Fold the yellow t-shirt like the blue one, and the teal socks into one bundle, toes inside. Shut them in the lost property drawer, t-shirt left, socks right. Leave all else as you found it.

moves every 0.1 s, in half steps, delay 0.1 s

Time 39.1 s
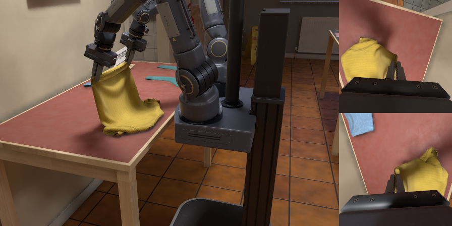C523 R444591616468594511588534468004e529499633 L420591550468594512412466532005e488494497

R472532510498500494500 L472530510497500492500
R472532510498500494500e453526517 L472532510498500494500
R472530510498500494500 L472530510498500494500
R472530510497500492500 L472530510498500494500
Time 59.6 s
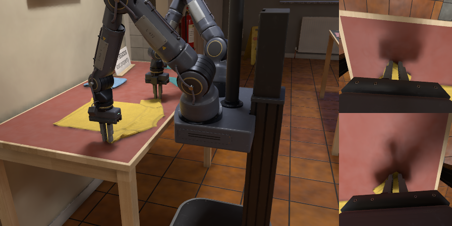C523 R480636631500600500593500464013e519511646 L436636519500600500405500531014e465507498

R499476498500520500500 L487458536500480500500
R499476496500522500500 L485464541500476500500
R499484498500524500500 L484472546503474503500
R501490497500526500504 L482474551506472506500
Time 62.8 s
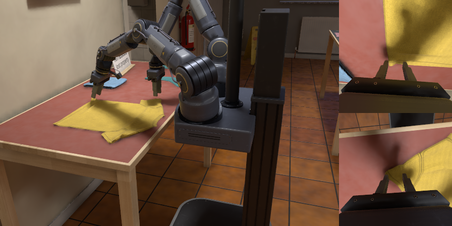C523 R479630625500600500466500406038e517503631 L402632628465593512467500406040e474546570

R501498497
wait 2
L501496496
R501498496 L500496494
hold
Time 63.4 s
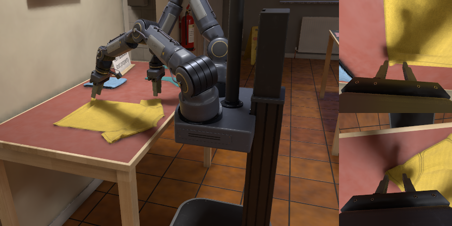C523 R479630625500600500467500406038e517503631 L401632628465593512467500406040e474546570

hold
hold
R500504500 L497502499
R499510503 L493508498
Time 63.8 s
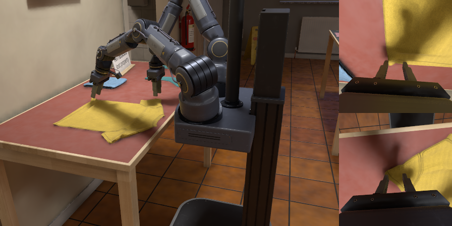C523 R479631625500600500467500406038e516503631 L401632628465593512467500406040e474546570

R498516505 L492512496
R498518505 L492514496
R499520503 L495514498
R500520500 L495516498
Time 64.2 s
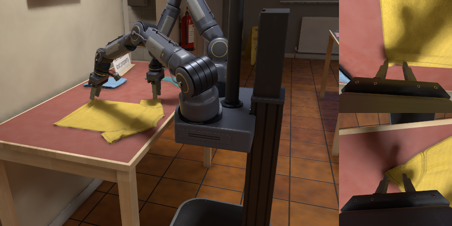C523 R478635626500600500467500406038e512506632 L399635628465593512467500406040e472550570

R500520500 L497516497
R499518498 L499516498
R501518497 L501514497
R501514497 L503510497
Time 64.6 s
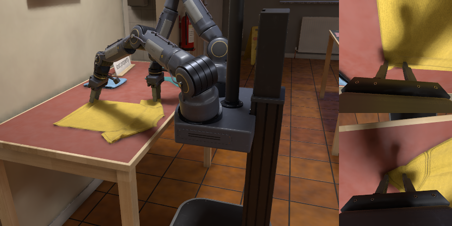C523 R478639626500600499467500406038e508508632 L399639628465593512467500406040e471552570

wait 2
R501502497
hold
R501502497500500500494 L501500497500500500492
R501502496 L501502496
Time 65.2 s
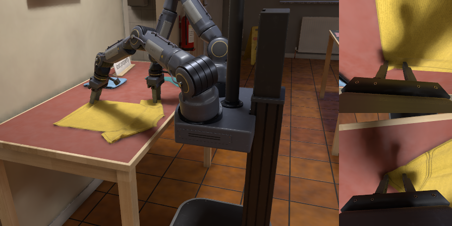C523 R478640626500600500467500406039e508509631 L399639627465593513467500406040e471553570

R500502494500500500490 L500502494500500500490
R499502492 L499502490
R499502490500500500490 L499502490500500500490
R499502490500500500492 L499502490500500500490
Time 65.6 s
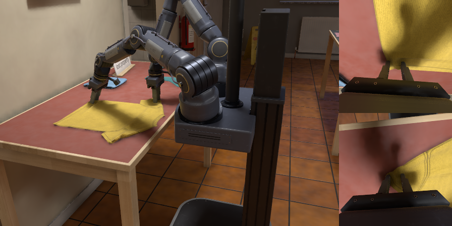C523 R478640625500600500466500406029e507509631 L398639626465593512467500406020e471552570

R499502490500500500490e495504504 L499502492500500500495
R499502492 L499502490
R499502492 L499502490500500500494
R499502492500500500490 L499502490
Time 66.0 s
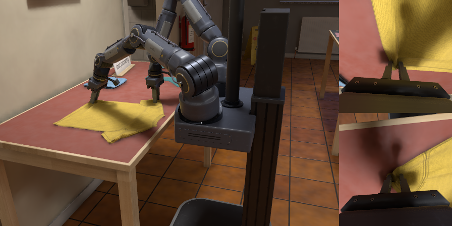C523 R477640624500600500466500406019e507509631 L398639625464593513466500406011e471551569

R499502490500500500491 L499502492500500500494
R499502490500500500494 L499502490500500500494
R499502490500500500495 L498502488
hold
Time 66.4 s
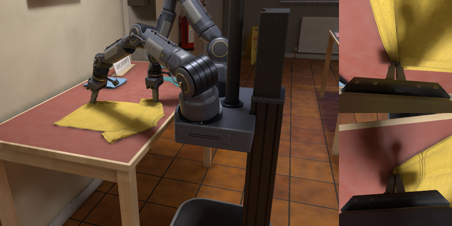C523 R477640623500600500466500406003e506509630 L398639624464593513466500406004e471550569

hold
R501502496
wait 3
R499488490 L500496494503500497500
R497476484 L500492494505500496500
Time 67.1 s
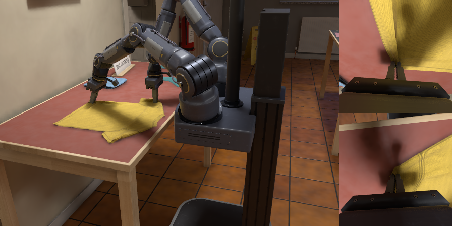C523 R477640622500600500466500406003e506508629 L397639624465593513466500406004e470549568

R495466480 L499488492508500497500
R496464478 L499486492508500499500
R496462476 L499486492508500499500
R493464475 L500488494508500497500
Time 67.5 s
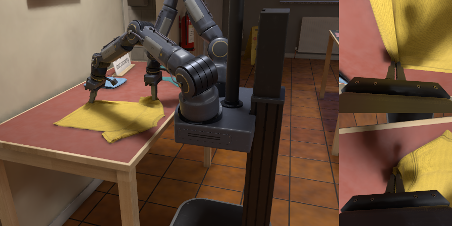C523 R476633618500600500466500406003e511504627 L397637622466592518466506406004e469545566

R491464474 L499488492508500497500
R492464471 L499488490508500497500
R491466469 L499488490508500497500
R490466465 L499488490508500497500
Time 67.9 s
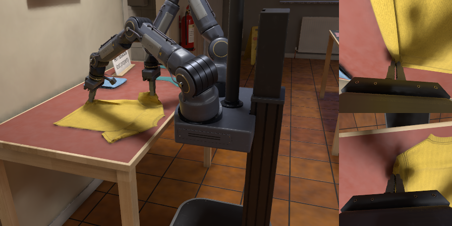C523 R473625612500600500466500406003e515501625 L397635621468592523466512407004e467541562

R490470465 L499490490508500497500
R489472463 L499490490509500497500
R489476462 L499492490508500497500
R489478462 L496492489508500497500
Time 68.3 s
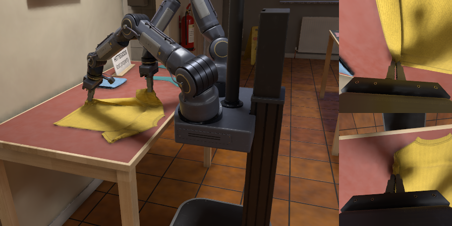C523 R471619605500600500466500406003e517499622 L396633619470591529467518407003e464538558

R488482460 L498494488508500497500
R489484457 L498492488508500497500
R489488457 L499494490508500497500
R487492458 L498496488508500497500
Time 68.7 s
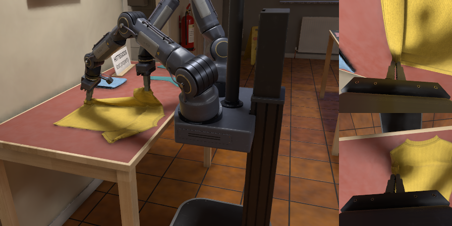C523 R468616597500600500466500406003e516498618 L395632617472590533467523408003e462536554

R488498460 L498496488508500497500
R487500458 L498498488508500497500
R487504458 L499498490508500497500
R488508460 L498500488508500497500
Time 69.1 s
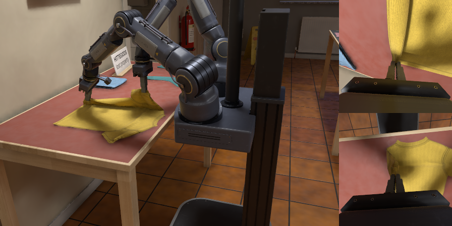C523 R465616589500600500466500406003e512499613 L395632615474589538468529410003e459535550

R490512461 L499500490508500497500
R490514461 L498502488509500497500
R489518462 L499502490509500497500
R489520463 L497502491508500497500
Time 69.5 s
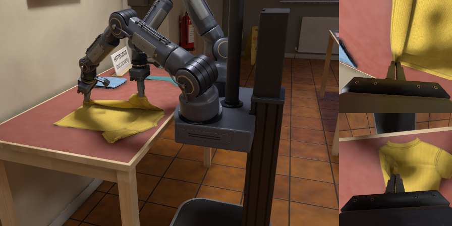C523 R463618581500600500466500406003e506502608 L394632613476587543469535412003e455535545

R490524465 L499502492508500497500
R491526467 L499504490508500497500
R491528469 L499504492508500497500
R491530469 L500504494508500497500
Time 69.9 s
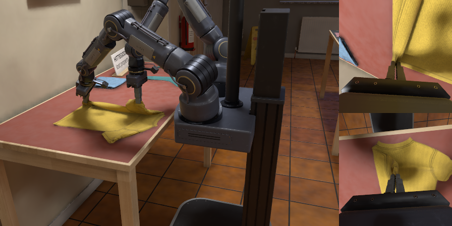C523 R460625573500600500466500406003e500505602 L393633611478585548469541414003e452536540

R493530473 L499504492508500497500
R495530474 L500504494508500497500
R494530477 L500506494508500497500
R495530480 L500506494508500499500
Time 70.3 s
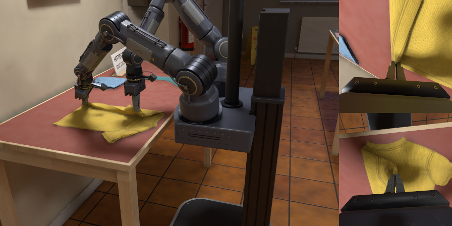C523 R458631567500600500466500406003e495510596 L393635610479583552470546416003e449537535

R497526484 L501506496508500497500
R497522486 L501502496508500497500
R499514492
hold
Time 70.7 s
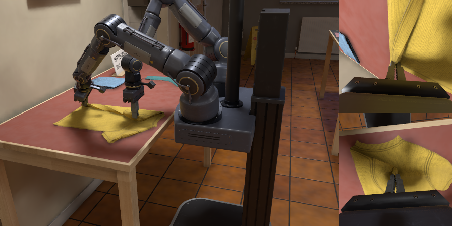C523 R457636564500600500466500406003e492513593 L392636609480580556471550419003e446539531

hold
hold
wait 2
R503498501 L503500501
L503502503
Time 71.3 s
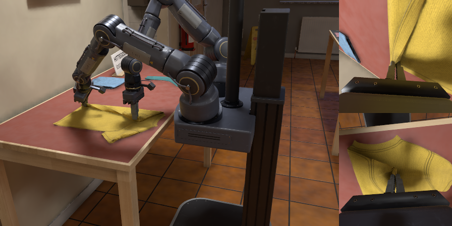C523 R457636564500600500466500406003e492513593 L392636609480580556471550419003e446539531

hold
R501500502
hold
hold
